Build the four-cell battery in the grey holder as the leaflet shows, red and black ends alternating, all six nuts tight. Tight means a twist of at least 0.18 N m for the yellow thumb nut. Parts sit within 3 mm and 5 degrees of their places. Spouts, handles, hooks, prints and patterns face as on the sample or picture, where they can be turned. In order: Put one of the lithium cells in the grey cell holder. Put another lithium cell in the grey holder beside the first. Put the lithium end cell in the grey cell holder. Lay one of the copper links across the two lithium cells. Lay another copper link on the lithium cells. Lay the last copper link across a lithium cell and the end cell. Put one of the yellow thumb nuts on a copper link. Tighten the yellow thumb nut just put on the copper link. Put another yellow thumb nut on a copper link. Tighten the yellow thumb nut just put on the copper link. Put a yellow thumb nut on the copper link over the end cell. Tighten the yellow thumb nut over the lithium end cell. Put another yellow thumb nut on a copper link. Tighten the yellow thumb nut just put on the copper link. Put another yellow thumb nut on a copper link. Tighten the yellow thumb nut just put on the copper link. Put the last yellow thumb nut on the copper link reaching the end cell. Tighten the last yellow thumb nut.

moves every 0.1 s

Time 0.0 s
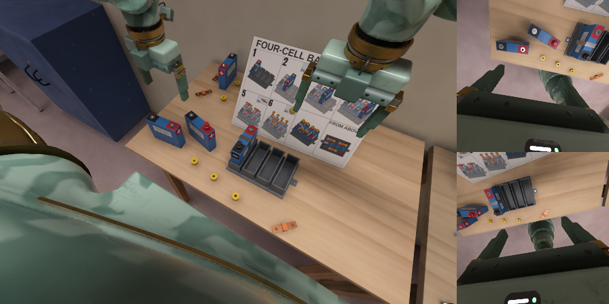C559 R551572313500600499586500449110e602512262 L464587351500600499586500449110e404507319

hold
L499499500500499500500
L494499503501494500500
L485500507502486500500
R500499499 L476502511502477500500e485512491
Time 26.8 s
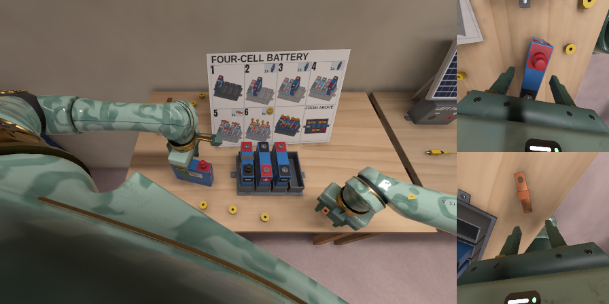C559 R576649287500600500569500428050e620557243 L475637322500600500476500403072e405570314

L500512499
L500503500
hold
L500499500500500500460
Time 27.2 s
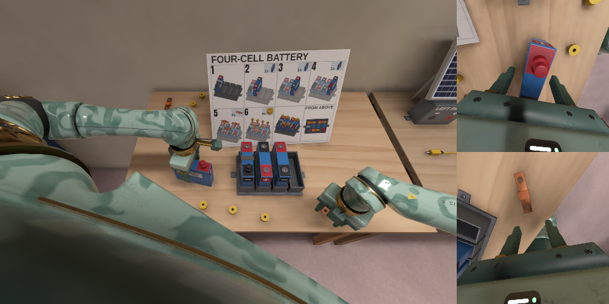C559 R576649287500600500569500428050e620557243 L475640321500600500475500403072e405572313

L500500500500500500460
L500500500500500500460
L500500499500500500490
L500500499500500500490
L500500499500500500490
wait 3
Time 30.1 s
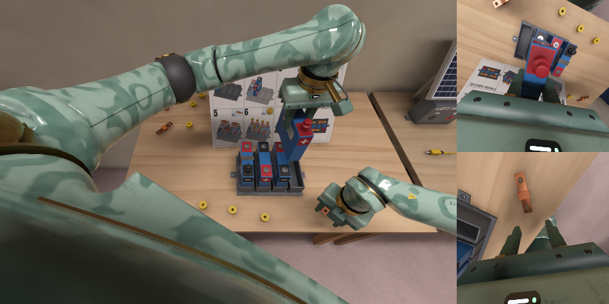C559 R576649287500600500569500428050e619557243 L549598331500600500400500490034e479564331

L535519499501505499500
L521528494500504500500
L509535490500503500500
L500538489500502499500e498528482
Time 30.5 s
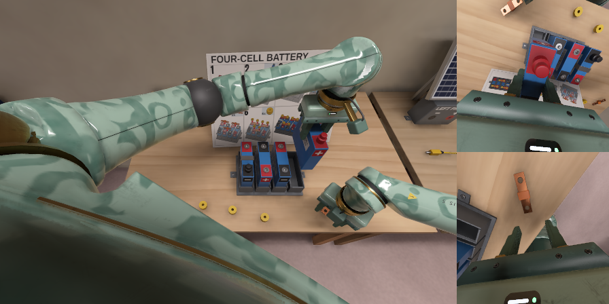C559 R576649287500600500569500428050e619557243 L560609329500600500400500497034e489571322

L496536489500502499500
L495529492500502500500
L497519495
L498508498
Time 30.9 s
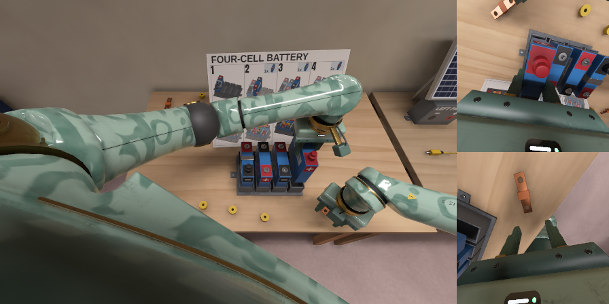C559 R576649287500600500569500428050e619557243 L559623326501600500400501500034e487580317

L499501499
hold
hold
R506500507500501500500 L500505499501500500500
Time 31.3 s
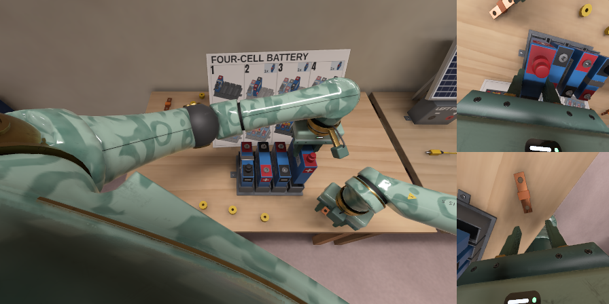C559 R576649287500600500569500428050e619557243 L559624326501600501400501500034e487580316

R513501514 L500513498
R518502520500501500500 L500516498501501500500
R520504523500501500500 L499515499
R515511518500501500500 L499519500
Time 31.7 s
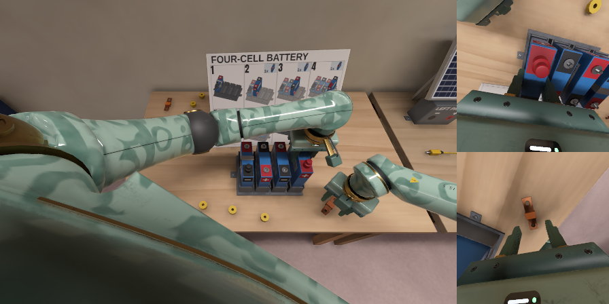C559 R584651296500600500568500427050e618557245 L559632326501600502400501500034e487583314

R509517510 L499520500
R504518503 L499516500
R500516500 L499509500
R499509499 L499503500
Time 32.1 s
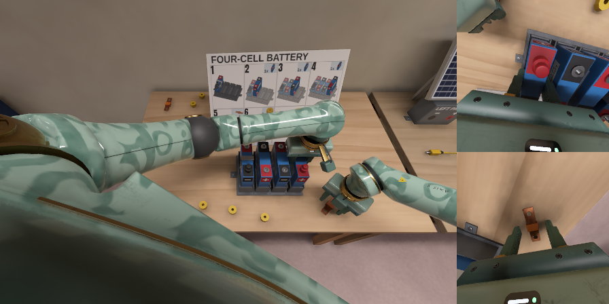C559 R585659298500600499568500426050e615562246 L559638326501600501400501500034e487584312

R500503500
hold
R499499500500500500460
R499499499500500500460
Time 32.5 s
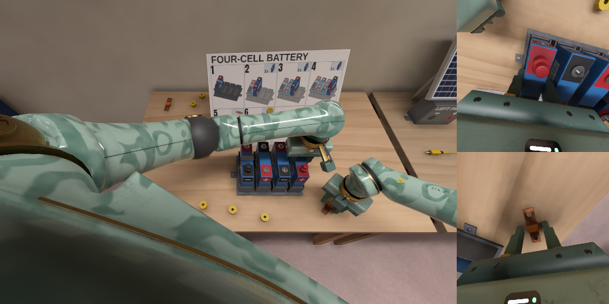C558 R585659298500600500568500426024e614562246 L559638326501600501400501500034e487584312

R500499499500500500462
R500500500
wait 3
L500497500500500500500
hold
hold
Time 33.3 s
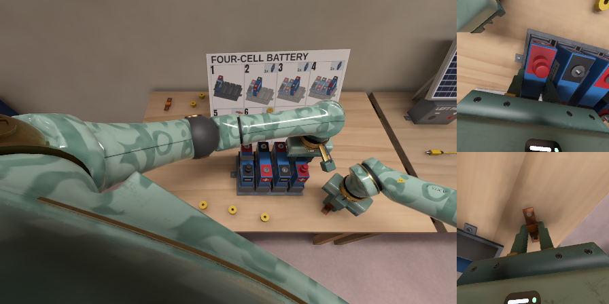C559 R585659298500600500568500426022e614562246 L559638326501600501400501500034e487584312

hold
L500500500500500500510
L500500500500500500507
hold
hold
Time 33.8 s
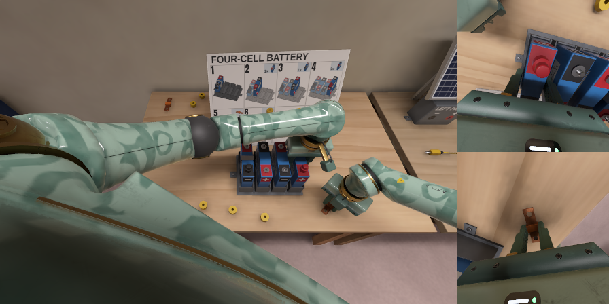C558 R585659298500600500568500426022e614562247 L559638326501600501400501500041e487584312

L499496499
L499486499501500500500
R500495499 L499476500
R499483499500501500500 L497467501
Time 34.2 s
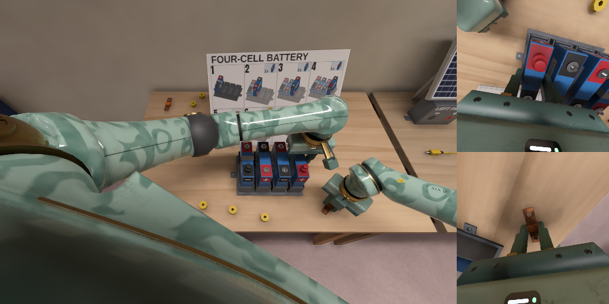C559 R585658298500600500568500426022e615562246 L559633326501600502400501500041e487583314

R494468500500505500500 L491465504
R484454499500513500500 L477470512501500500500
R473445500500519500500 L462480519502500500509
R463444503500522500500 L449489525504500500500
